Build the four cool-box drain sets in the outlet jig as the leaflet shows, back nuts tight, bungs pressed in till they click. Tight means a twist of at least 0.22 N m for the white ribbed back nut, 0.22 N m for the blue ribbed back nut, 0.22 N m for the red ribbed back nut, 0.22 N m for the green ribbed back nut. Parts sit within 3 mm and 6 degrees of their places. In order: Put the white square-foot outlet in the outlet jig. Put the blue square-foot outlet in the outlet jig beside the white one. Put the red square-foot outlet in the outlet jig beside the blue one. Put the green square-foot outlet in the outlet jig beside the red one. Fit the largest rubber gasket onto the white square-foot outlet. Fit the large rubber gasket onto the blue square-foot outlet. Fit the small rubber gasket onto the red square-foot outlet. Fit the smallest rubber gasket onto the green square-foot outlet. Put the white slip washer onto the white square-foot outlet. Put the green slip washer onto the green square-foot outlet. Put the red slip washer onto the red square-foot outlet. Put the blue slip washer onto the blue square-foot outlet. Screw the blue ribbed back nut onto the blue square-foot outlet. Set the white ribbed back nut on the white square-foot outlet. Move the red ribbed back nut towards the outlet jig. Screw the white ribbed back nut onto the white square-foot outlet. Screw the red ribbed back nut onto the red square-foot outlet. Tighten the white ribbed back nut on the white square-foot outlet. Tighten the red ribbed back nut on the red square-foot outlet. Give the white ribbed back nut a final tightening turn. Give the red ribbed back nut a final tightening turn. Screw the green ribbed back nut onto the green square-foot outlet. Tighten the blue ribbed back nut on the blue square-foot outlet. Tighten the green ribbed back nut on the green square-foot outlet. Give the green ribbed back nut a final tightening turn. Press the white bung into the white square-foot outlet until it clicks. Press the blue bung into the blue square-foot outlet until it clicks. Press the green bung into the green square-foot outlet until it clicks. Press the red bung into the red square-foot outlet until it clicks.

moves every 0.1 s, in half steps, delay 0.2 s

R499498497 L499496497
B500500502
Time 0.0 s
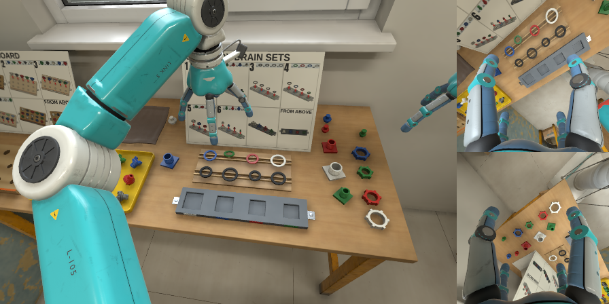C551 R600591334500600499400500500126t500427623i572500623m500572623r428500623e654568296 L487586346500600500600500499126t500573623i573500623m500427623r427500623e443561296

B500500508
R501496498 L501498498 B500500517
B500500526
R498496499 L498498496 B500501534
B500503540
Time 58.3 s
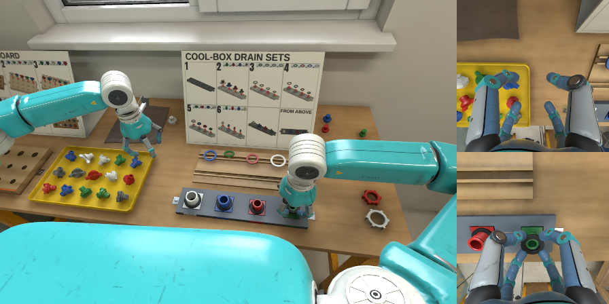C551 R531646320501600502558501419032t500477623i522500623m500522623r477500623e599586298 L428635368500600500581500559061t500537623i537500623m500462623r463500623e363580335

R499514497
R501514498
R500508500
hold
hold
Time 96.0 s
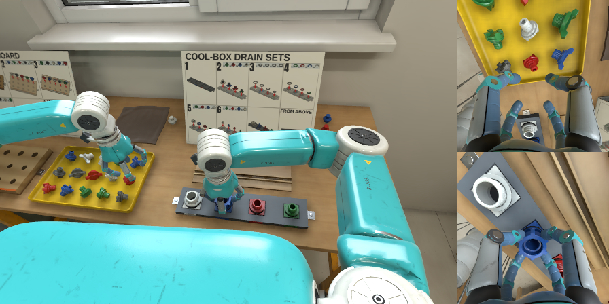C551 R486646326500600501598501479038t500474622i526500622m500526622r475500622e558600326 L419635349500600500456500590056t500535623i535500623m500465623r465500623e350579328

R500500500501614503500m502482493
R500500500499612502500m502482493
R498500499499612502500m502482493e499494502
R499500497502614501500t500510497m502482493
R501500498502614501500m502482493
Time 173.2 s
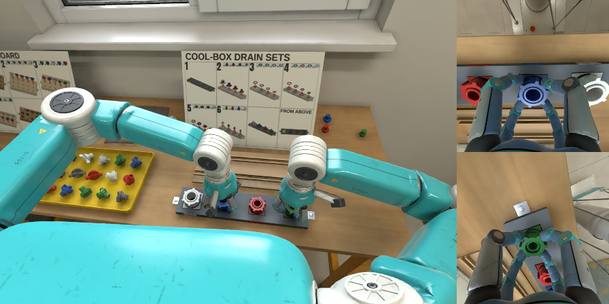C551 R531647320500600500400500492037t500475622i522500622m500525622r479500622e597608293 L486647326500600499408500462038t500526621i529500623m500475621r470500623e416578340

R499498497i487499495r512499495 L499500497500564500500
Ri488499495r513499495 L498500499500524500500
Ri488499495r512499495
Ri488499495r513499495
Rt500509496i491499496m500486494r510499496 Lt500494498i486501495m500509497r515501495
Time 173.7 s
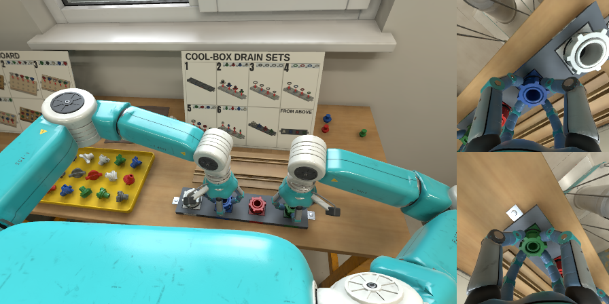C551 R531647320500600501400500503037t500475622i522500622m500525622r479500622e597608293 L486647326500600499401500511038t500526621i529500623m500475621r470500623e416578340

Rt500503499i497500499m500495499r503500499 L499500497500498500500t500498499i495500499m500503499r505500499
Rt500499500i501500500m500501500r499500500 L499500497500496500500t500501500i501500500m500499500r499500500
R499498497500498500500t500498500i502500500m500502500r498500500 L498498499500496500500t500502500i502500500m500498500r498500500
R499498497500496500500t500497500i503500500m500503500r497500500 L498498499500494500500t500503500i503500500m500497500r497500500
R500498500500496500500t500496500i504500500m500504500r496500500 L499498497500488500500t500504500i504500500m500496500r496500500
R500496500500494500500i504500500 L499498497500476500500t500506501i505500500m500493501r495500500
R498496499500488500500t500499500m500501500 L499496497500442500500t500506501m500493501r497500500
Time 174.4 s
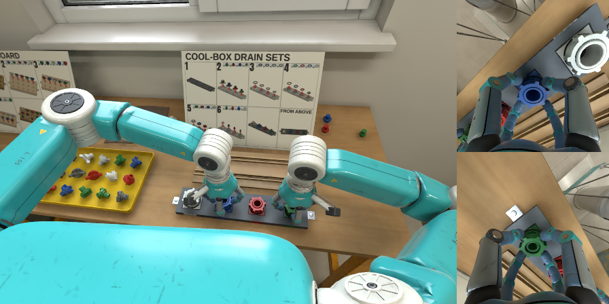C551 R531647319500600500400500501043t500472622i525500622m500528622r476500622e597609293 L486647326500600499400500507044t500529622i532500623m500472622r467500623e416578341

R499496497500476500500i504500500m500501500r495500500 L500494500502408501500e503492499
R501496498500440500500t500499501i504500501r495500501 L500494500502394501500t500503501m500497501
R501494498501404498500m500501500 L501494498500392500500
R500494500501388498500 L500494500498390499500
R498494499501384498500t500499500i502500501m500501501r498500500 L500494500500390500500m500499500
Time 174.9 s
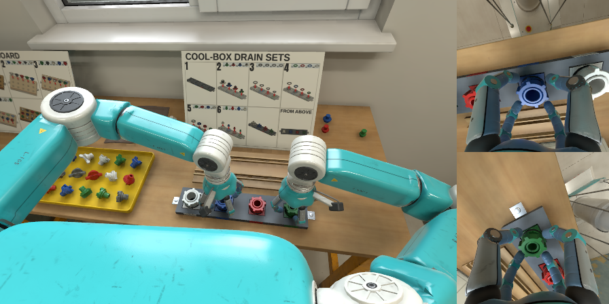C551 R531647319499600500406500467048t500469623i530500622m500531622r470500623e597606294 L486647326500600500420500440058t500536623i536500623m500464623r464500623e416577340

R498496499498382499500 L499496497500390500500
R501496498499384497500 L499496497500392500500e500492500
R501496498501384498500 L500496500500392500500
R499496497500384500500 L500496500500390500500
R500496500498384499500 L499496497500390500500
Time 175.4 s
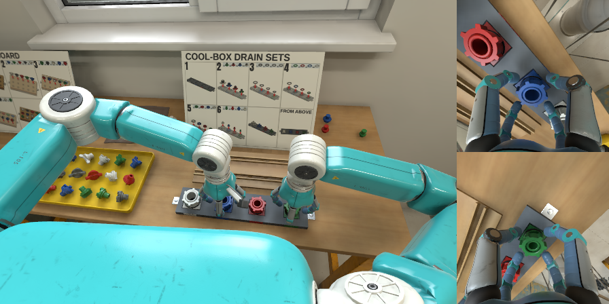C551 R531647319500600500486500401051t500468623i532500623m500532623r468500623e598602295 L486646326500600500510500401060t500536623i537500623m500463623r464500623e416576340

R500496500499382497500 L498496499500390500500
R498496499501384498500e503480502 L500498500498392499500
R499498497500384500500 L501498498498392499500
R499496497500382500500 L499496497499390502500
R501496498500384500500 L499496497499390502500
